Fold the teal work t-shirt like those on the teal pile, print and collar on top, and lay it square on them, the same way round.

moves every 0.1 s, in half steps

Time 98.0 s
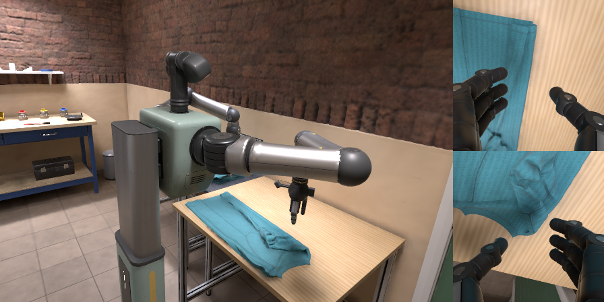C517 R573639490504599509539490591054t500463645i523535647m500535647r477536647e578559412 L516639600507600505580491559055t500537645i523465647m500465647r477465647e446542620

B492498466
B489498455
B486497446
B484497438
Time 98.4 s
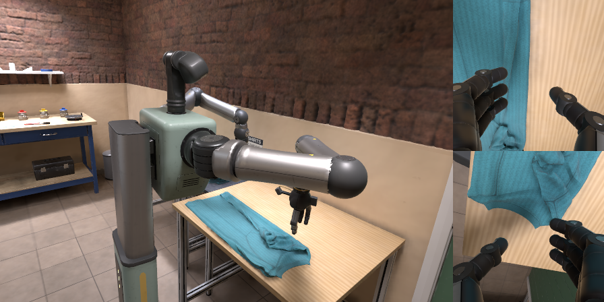C517 R570639471505599509551490586054t500463645i523535647m500535647r477536647e565559392 L527639587508600505587491549055t500537645i523465647m500465647r477465647e460542616

B483497431
B482497427
B481497423
B481497423
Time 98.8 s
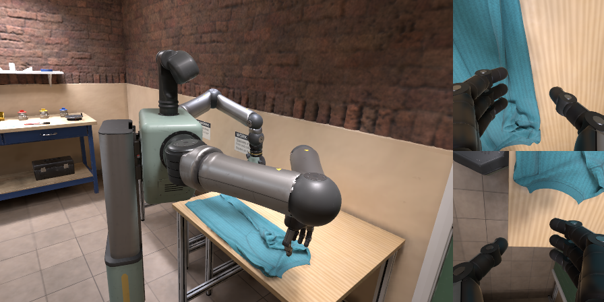C517 R559639438507599508569490572054t500463645i523535647m500535647r477536647e537559363 L543639561509600503596491528055t500537645i523465647m500465647r477465647e484542604

B481497424
B481497426
B482497428
B484497435
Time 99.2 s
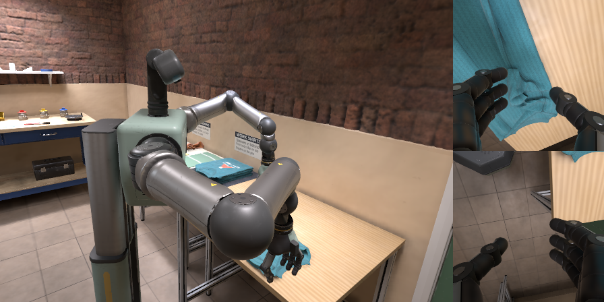C517 R541639408508599506583490555054t500463645i523535647m500535647r477536647e502559340 L553639531509600501599491506055t500537645i523465647m500465647r477465647e506542587

B486497443
B488498450
B490498461
B492498471
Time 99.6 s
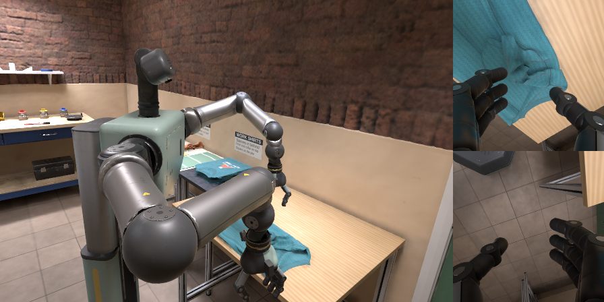C517 R524639391509599505590489541054t500463645i523535647m500535647r477536647e476559329 L555639510509600500599491490055t500537645i523465647m500465647r477465647e518542573

B496499482
hold
hold
hold
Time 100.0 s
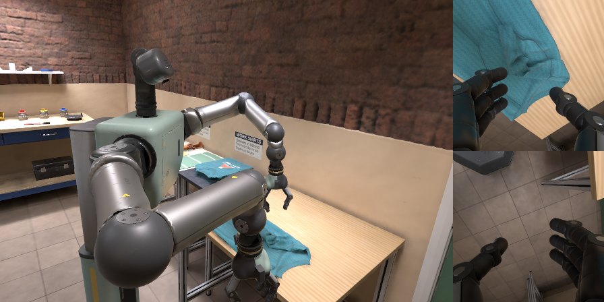C517 R521639387509599505592490538054t500463645i523535647m500535647r477536647e470559328 L556639506509600499599491487055t500537645i523465647m500465647r477465647e520542569

hold
hold
hold
hold
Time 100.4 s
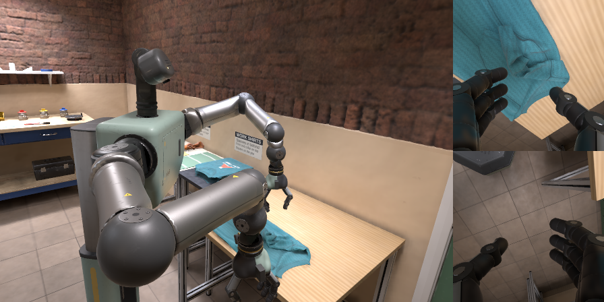C517 R521639388509599505592490538054t500463645i523535647m500535647r477536647e470559328 L556639506509600499599491487055t500537645i523465647m500465647r477465647e520542570

hold
hold
hold
R502500506500494500500 L498500502500492500500
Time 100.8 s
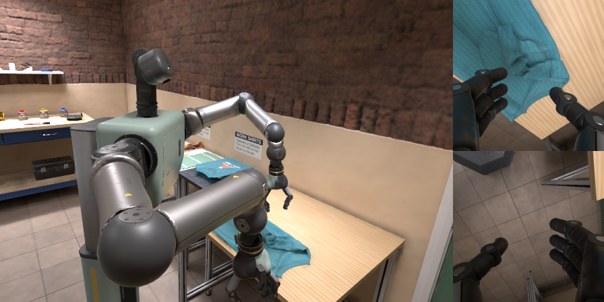C517 R521639388509599505592490538054t500463645i523535647m500535647r477536647e470559328 L556639506509600499599491487055t500537645i523465647m500465647r477465647e520542570

R506500512500488500500e518488511 L498502502500484500500
R511500516498480500500e526484513 L498506500498474500500
R515500521498476500500e531478519 L498508502498466500500
R515504525498474500500e531478517 L498510502498464500500
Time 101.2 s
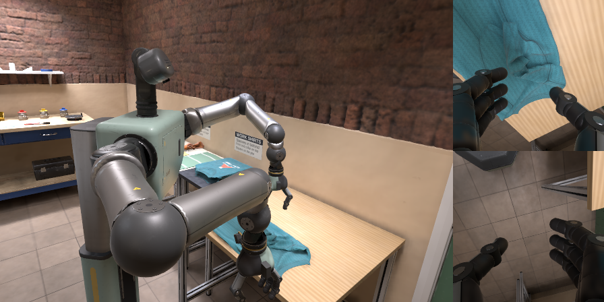C517 R524639391508600505586490551054t500463645i523535647m500535647r477536647e475556330 L556640507509600500599491506055t500537645i523465647m500465647r477465647e520543569

R515502525498472500500e531474519 L498510502498464500500t500499500i500501500m500501500r500501500
R515502523498474500500e531474521 L498508502498464500500
R517502523498474500500e531470523 L496508502498464502500
R515502523500474500500e529472525 L498508502498464502500
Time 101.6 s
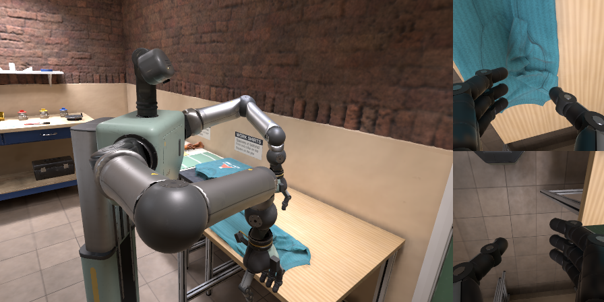C517 R528640396507600505574491567054t500463645i523535647m500535647r477536647e482550335 L556642507508600501594492533054t500537645i523465647m500466647r477465647e521545569

R515502523500474500500e529472527 L498508502498464500500
R517502523498472500500 L498508502498464500500t500499500
R517502523498472500500 L498508502498464500500e504498492
R515502523498474500500 L498510502498464500500e505488486
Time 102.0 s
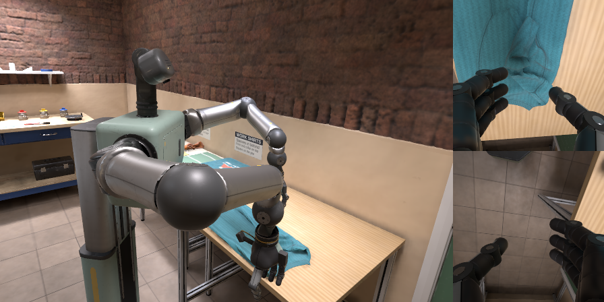C517 R532641401506600505558493581054t500463645i523535647m500535647r477536647e488546340 L556645507507600502581493558053t500536645i523466647m500466647r477465647e522546568

R515502523498474500500 L498508502498464502500
R515502523498474500500 L496508502498464502500t500499500i500501500m500501500r500501500
R515502523500474500500 L498508502498464500500
R515502523500474500500 L498508502500464500500
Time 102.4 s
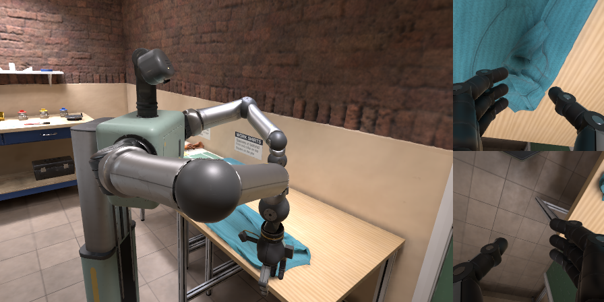C517 R535642406504600505541494591054t500463645i523535647m500535647r477536647e493545345 L556647507506600502563495578052t500536645i523466647m500466647r477466647e522546567

R517502523498472500500 L498508500500464500500
R517502523498472500500 L498508500498466500500t500499500i500501500m500501500r500501500
R515504523498474500500e525492529 L498508502498464500500
R515504523498474500500 L498510502498464502500
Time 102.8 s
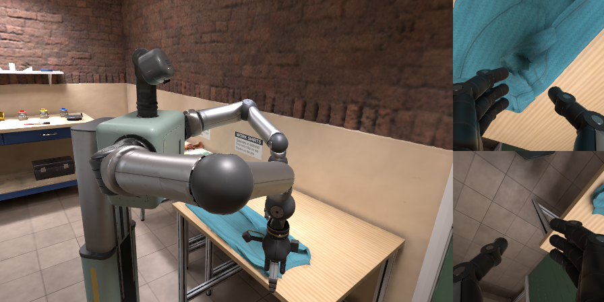C517 R539643411503600504521495598054t500463645i523535647m500535647r477536647e498544351 L556649508504600503539495592051t500535645i523467647m500467647r477467647e523549567

R517502523498474500500 L498508502498466502500t500499500i500501500m500501500r500501500
R515502523498474500500 L498508502498464500500e502504498
R515502523498474500500 L496508500498464500500t500499500
R515502523500474500500 L496508500498464500500
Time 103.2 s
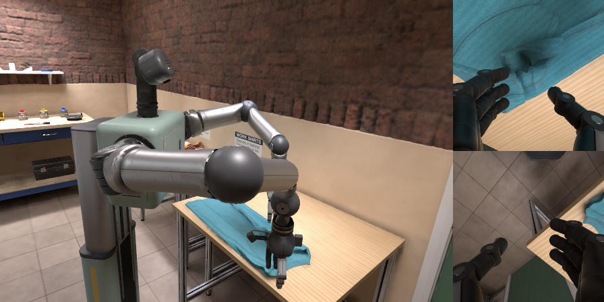C517 R543644416502600503501497600054t500463645i523535647m500535647r477536647e503544357 L556651508503600503513497599050t500535645i523467647m500467647r477467647e523550567

R515502521500472500500 L498508500498464500500m500501500
R517502521498472500500 L498510502498464500500t500499500i500501500r500501500
R515504523498474500500 L498508502498464500500
R515504523498474500500 L498508502498464500500t500499500
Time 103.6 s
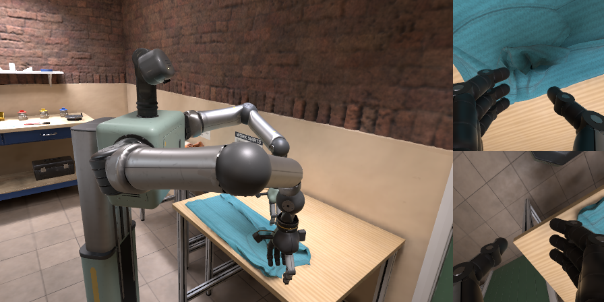C517 R547645421501600502481498598054t500463645i523535647m500535647r477536647e507543363 L556653508502600502485498599049t500534645i523468647m500468647r477468647e523553567

R517502523498474500500 L498508500498464502500i500501500r500501500
R515502523498474500500 L498508500498464502500
R515502523498474500500e517492537 L498508502500464500500m500501500
R515502521498474500500 L498508502500464500500t500499500i500501500r500501500
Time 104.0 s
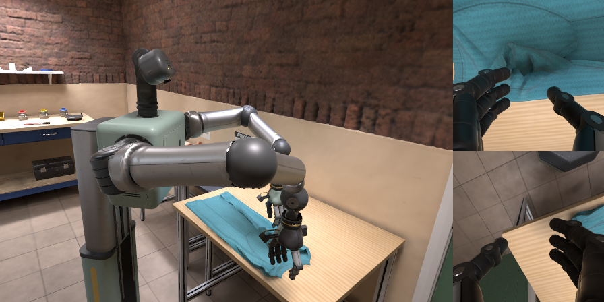C517 R551646426500600501461499592054t500463645i523535647m500535647r477536647e511543371 L556656508500600501459499591048t500534645i523468647m500468647r477468647e524556568

R515502521498474500500 L498508500498466500500
R511502516500478500500 L496506500498472500500e500504502
R508500512500484500500 L496504500498480500500
R504498504 L498500500500490500500
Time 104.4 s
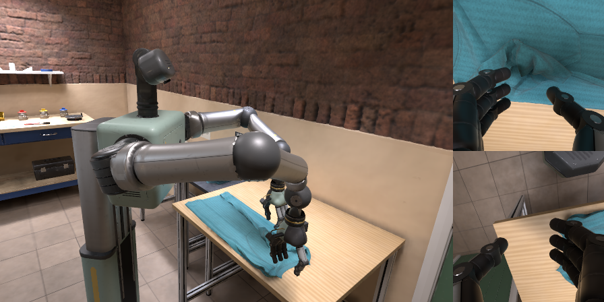C517 R554646430500600500447500585054t500463645i523535647m500535647r477536647e513542376 L556657509500600500440500580047t500533645i523469647m500469647r477469647e523557568

R500498500 L498500498500496500500
L498498498
hold
hold
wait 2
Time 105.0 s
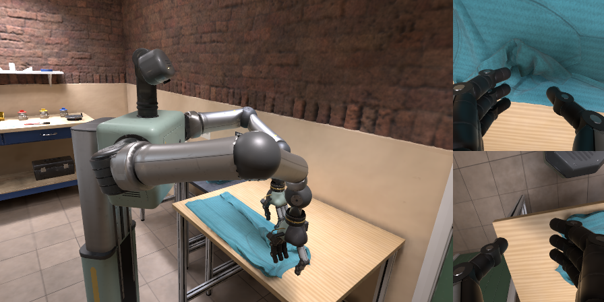C517 R554646431500600500446500584054t500463645i523535647m500535647r477536647e513542377 L556657509500600500439500579047t500533645i523469647m500469647r477469647e523557568

R496498498
hold
hold
hold
L496510498t500499500i500501500m500501500r500501500
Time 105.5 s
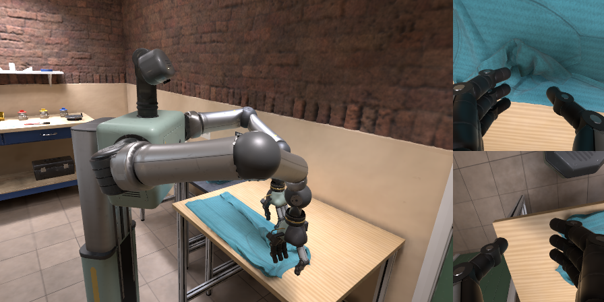C517 R554646430500600500446500584054t500463645i523535647m500535647r477536647e513542377 L556657509500600500439500579047t500533645i523469647m500469647r477469647e523557568

L496522498t500498500i500502500m500502500r500502500
L496536496t500496499i500502499m500503499r500503499
L498546494t500498500i500502500
L496550494t500497500i500502500
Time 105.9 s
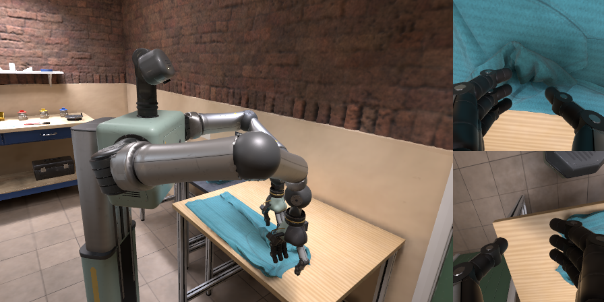C517 R554646430500600500446500584054t500463645i523535647m500535647r477536647e513542377 L555665508500600500439500579042t500531645i523471646m500471646r477471646e524562567

L496548496t500499500i500501500m500501500r500501500
L496538498
L496526498
L496514498500502498500
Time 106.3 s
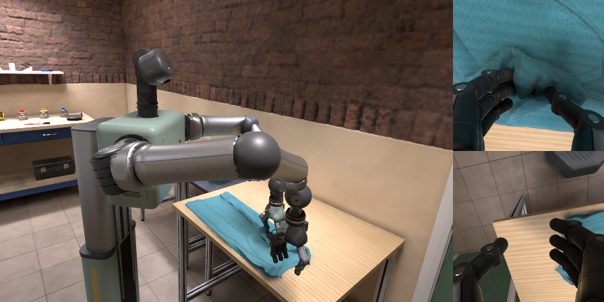C517 R554646430500600500446500584054t500463645i523535647m500535647r477536647e513542377 L555674507500600500439500579040t500529645i523472647m500472646r477472646e525567565

hold
L498498498500500500500
hold
hold
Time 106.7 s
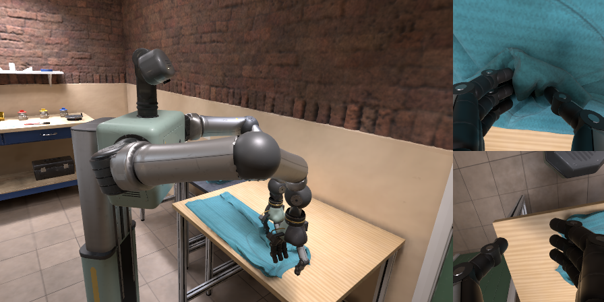C517 R554646430500600500446500584054t500463645i523535647m500535647r477536647e513542377 L555675507500600500439500579040t500529645i523472646m500472646r477472646e525567565

hold
Lt500497500i500503500m500502500r500502500
Lt500495500i500505500m500504500r500504500
Lm500504500r500504500
Lt500495500i500505500m500504500r500504500
Lt500496500m500504500r500504500
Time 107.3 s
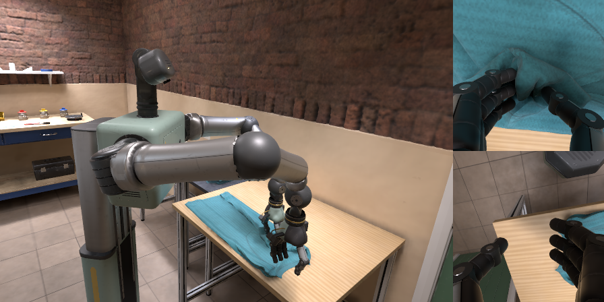C517 R554646430500600500446500584054t500463645i523535647m500535647r477536647e513542377 L555675507500600500439500579032t500525645i523477646m500476646r477476646e525567565

Lt500497499i500502500m500501500r500501500
Lt500492498i500504499m500504499r500504499
Lt500487496i500507499m500506499r500506499
Li500506498
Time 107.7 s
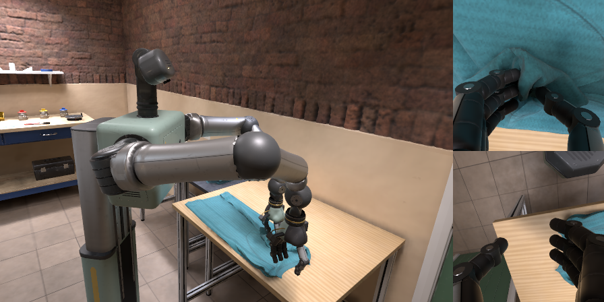C517 R554646430500600500446500584054t500463645i523535647m500535647r477536647e513542377 L555675507500600500439500579017t500516643i523482646m500481646r477482646e525567565

Lt500491497i500506499m500505499r500505499
Lt500494498i500505499m500505499r500505499
hold
Lt500496500i500503500m500504500r500504500
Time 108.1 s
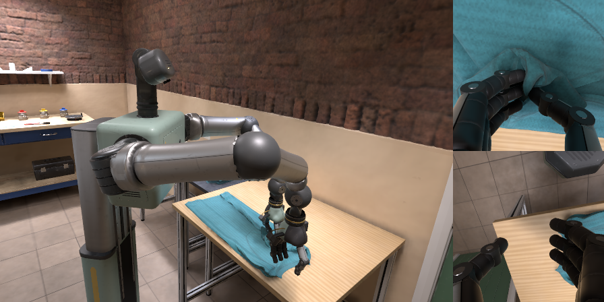C517 R554646430500600500446500584054t500463645i523535647m500535647r477536647e513542377 L555675507500600500439500579005t500509640i523488645m500486645r477487645e525567565

Li500503500m500503500r500503500
Lt500497500m500503500
Lt500496499i500503499m500504499r500503499
Li500503500
Lt500496499m500504499r500503500
Li500502500m500505499
Lt500496499i500502499
